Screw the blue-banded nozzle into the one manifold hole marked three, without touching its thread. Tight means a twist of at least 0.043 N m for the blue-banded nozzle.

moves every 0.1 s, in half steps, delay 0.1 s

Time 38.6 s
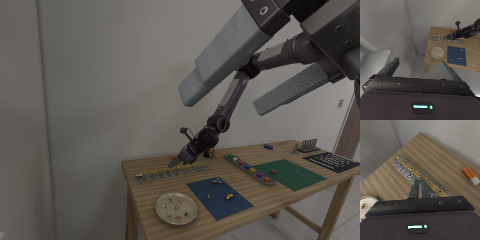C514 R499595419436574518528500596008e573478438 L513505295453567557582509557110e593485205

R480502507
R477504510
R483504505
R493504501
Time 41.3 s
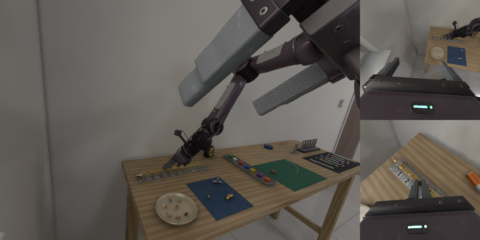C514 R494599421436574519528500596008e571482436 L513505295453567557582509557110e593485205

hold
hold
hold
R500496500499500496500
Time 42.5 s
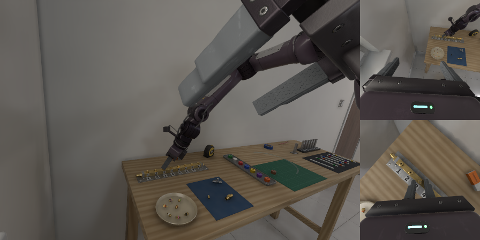C514 R493598421460591511527500596022e569479436 L513505295453567557582509557110e593485205

R501498499493500474500
R501498499494502476500
R501498499494500476500
R500498500494500476500
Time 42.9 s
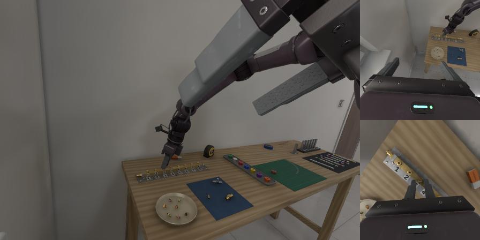C514 R493598421478597506527500596022e564481433 L513505295453567557582509557110e593485205

R501500499494500476500
R501500499494500478500
R501498499495500483500
R501496499498500489500
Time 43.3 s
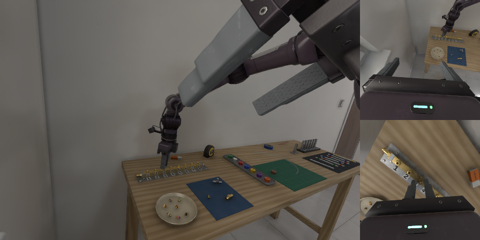C514 R492599421497600501527500596022e556485425 L513506295453567557582509557110e593485205

R504498499499492493500
R504498499500456497500
R504498499500416500500
R503496500500400500500
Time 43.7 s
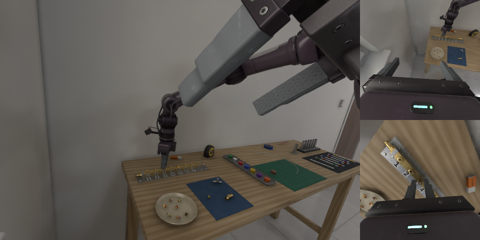C514 R493599421500600500504500600022e554486423 L513505295453567557582509557110e593485205

R501496499500396500500
R500498497500396500500
R503498497500396500500
R504498499499396501500
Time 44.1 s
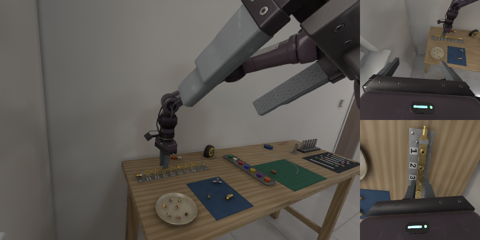C514 R492599421501600500431500573022e552483422 L513505295453567557582509557110e593485205

R504496499499402501500
R503496500500440500500
R503498500500480500500
hold
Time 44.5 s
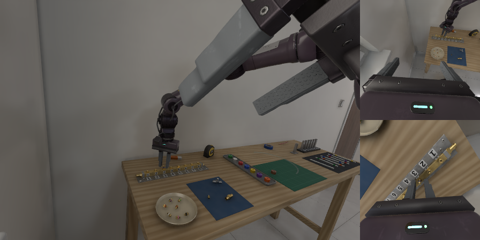C514 R492598421500600500403500523022e551481422 L513505295453567557582509557110e593485205

R504498499500502500494
hold
hold
hold
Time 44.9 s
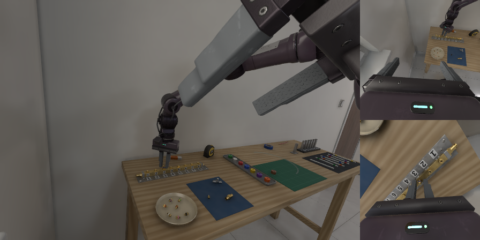C514 R493599421500600499403500524016e551481422 L513505295453567557582509557110e593485205

hold
hold
R501496499501500501500
R501496499501500501484
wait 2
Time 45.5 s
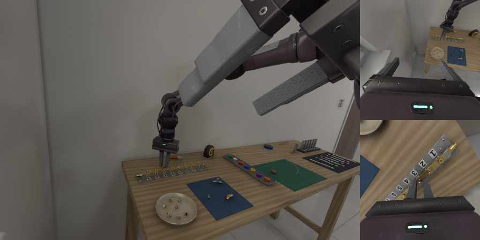C514 R492598422500600500403500524016e551481422 L513505295453567557582509557110e593485205

hold
hold
hold
R501498499500506500500
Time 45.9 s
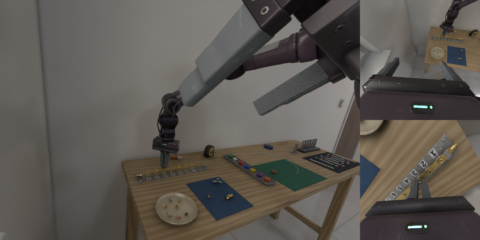C514 R493598422500600500403500524008e551481422 L513505295453567557582509557110e593485205

R501498499500544500500
R501498499501586501500
R501498499501604501500
R501498499500608500500
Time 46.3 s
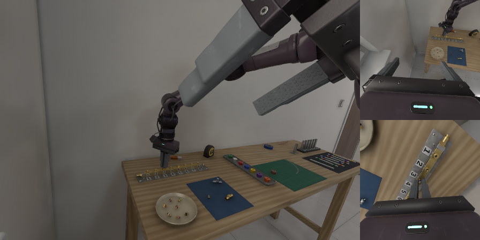C514 R493598422500600500416500555008e552482422 L513505295453567557582509557110e593485205

R501498499499608501500
R501498499500608503500
R501498499501608501500
R501498499500606500500e499510493
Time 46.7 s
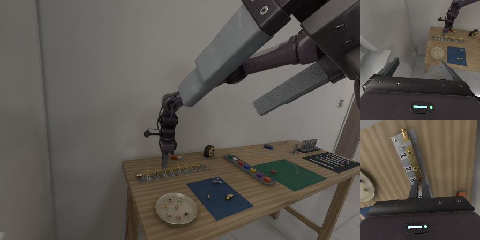C514 R493598422500600500484500599008e554485423 L513505295453567557582509557110e593485205

R501498499499606501500
R501498499500608500500
R501498499501608501500
R501498499501608501500
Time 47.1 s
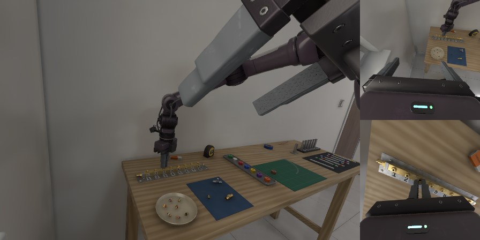C514 R493598421501600500569499572008e555488423 L513505295453567557582509557110e593485205

R501498499499608501500
R501498499499606501500
R501498499501606501500
R501498499501608501500
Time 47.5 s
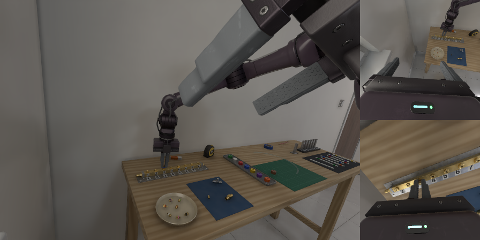C514 R493599421500600500600500508008e556490423 L513505295453567557582509557110e593485205

R501498499500608500500
R501498499500606500500
R501498499501606501500
R501498499500608503500
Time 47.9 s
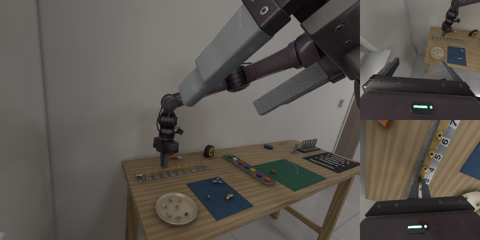C514 R493599421501600500567500425008e558494422 L513505295453567557582509557110e593485205

R501498499500608503500
R501498499501606501500
R501498499500606500500e496508490
R501498499499608501500
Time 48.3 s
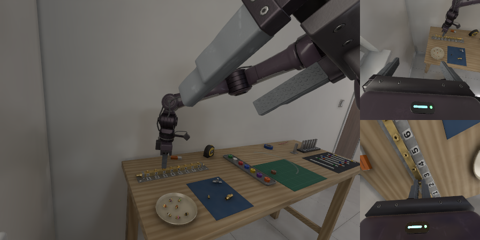C514 R493599421500600501490501400008e560497422 L513505295453567557582509557110e593485205

R501498499501608501500
R501498499501598501510
R501498499500562503508
hold
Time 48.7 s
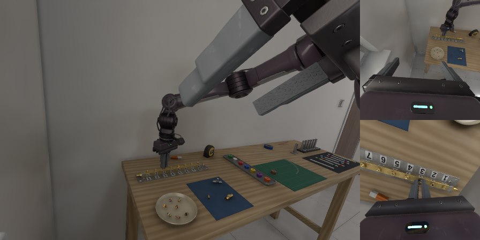C514 R493599422500600500429501430008e561499421 L513505295453567557582509557110e593485205

R501498499500502500500
hold
hold
R506498498500492500500
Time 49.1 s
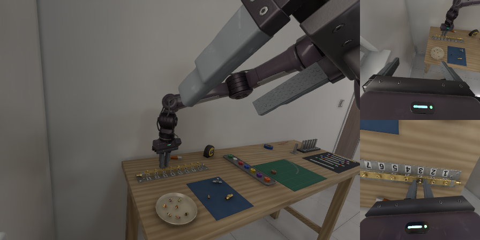C514 R492599422500600500422500437016e561500421 L513506295453567557582509557110e593485205

R504496499500454500500
R504496499500412500500
R504496499501394501500
R503498500500392500500
